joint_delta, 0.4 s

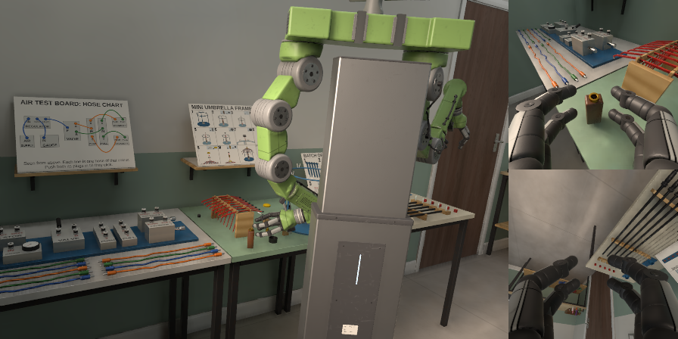R joints 43 -6 61 87 115 154 13, 429 -519 439, 35 -31 -88, 53 84 -9, 39, tips 18 -28 147, 18 27 146, -18 27 146, -18 -27 146. L joints -56 -37 34 63 74 152 -12, 208 286 89, 12 92 -38, 99 -13 0, 46, tips 18 31 147, 18 -31 147, -18 -31 147, -18 31 147. Torso joints 806. Base. Camera -1236 337 639, 98 -1 -22, 0 -100 7

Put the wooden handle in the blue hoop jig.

Rt500500500i500501501m500501501r500499501 L585513443533545380556501t500500500i500500500m500500500r500500500 B500500500
